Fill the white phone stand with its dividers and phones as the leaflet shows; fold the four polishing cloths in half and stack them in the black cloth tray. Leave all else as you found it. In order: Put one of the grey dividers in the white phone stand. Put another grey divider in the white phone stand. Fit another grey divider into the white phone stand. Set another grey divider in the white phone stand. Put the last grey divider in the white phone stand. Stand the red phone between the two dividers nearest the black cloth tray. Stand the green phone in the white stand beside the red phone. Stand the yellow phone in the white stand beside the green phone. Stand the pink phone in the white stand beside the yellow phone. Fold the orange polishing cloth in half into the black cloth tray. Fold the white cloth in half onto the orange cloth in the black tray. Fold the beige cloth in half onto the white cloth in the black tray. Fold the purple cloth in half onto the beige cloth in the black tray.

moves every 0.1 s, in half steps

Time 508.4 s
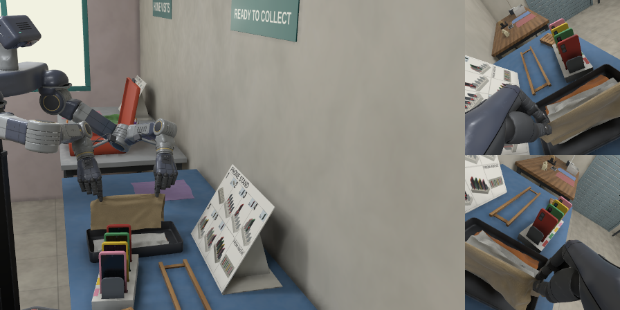C516 R393662664516598506531500405000t515539625i517553626m506545563r490543556l478541551e366597613 L440662680483598495469500595000t515458626i516446626m506455563r490457556l478458551e394635764

hold
hold
hold
R496504504 L497504503
R495510507 L495510507
R494516508 L492516510
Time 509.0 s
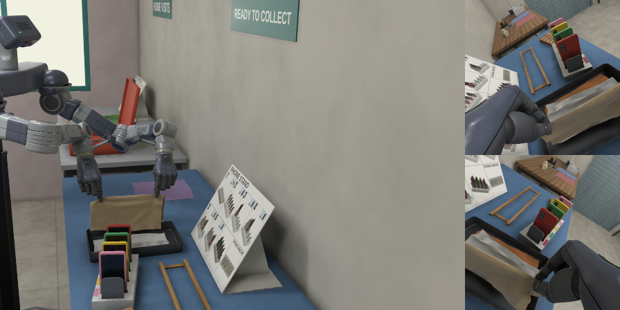C516 R393663664516598506531500405000t515539625i517553626m506545563r490543556l478541551e366598614 L440664681483598495469500595000t515458626i516446626m506455563r490457556l478458551e393636764

R492520510 L494520508
R494522503 L497522503
R499524496 L500524497
R501524489 L502522490
R502520485e492502488 L502520485
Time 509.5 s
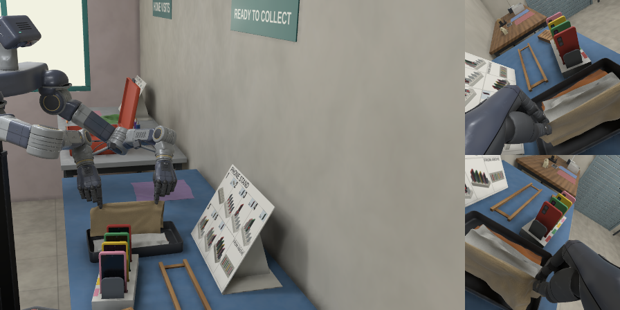C516 R392670664516598506531500405000t515539625i517553626m506545563r490543556l478541551e367601614 L439670681483598495469500595000t515458626i516446626m506455563r490457556l478458551e392639764

R502518482e491498487 L504518480
R504516480e489496485 L504516480
R505516479 L505516482
R504518480 L505518482
R502518482 L505518482
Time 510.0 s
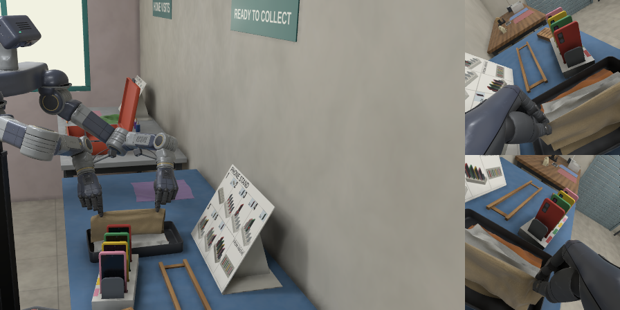C516 R394675659516598506531500405000t515539625i517553626m506545563r490543556l478541551e364601611 L441675675483598495469500595000t515458626i516446626m506455563r490457556l478458551e392638759

R504516480 L505516482
R505516482 L505516482
R504518483 L505516482
R502518482 L505516482
R504518480 L505518482
